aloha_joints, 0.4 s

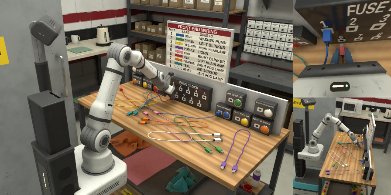R joints -8 23 106 -24 10 29, 703 74 46, 66 2 -75, 1 -100 -1, 17. Torso joints 362. Base. Camera -522 -926 748, 64 65 -41, 71 -70 0
[-0.139, 0.393, 1.858, -0.418, 0.183, 0.515, 0.15, 0.362, 0.000, 0.000, 0.000]

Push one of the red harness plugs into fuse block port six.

[-0.139, 0.402, 1.853, -0.431, 0.178, 0.527, 0.00, 0.362, 0.000, 0.000, 0.000]
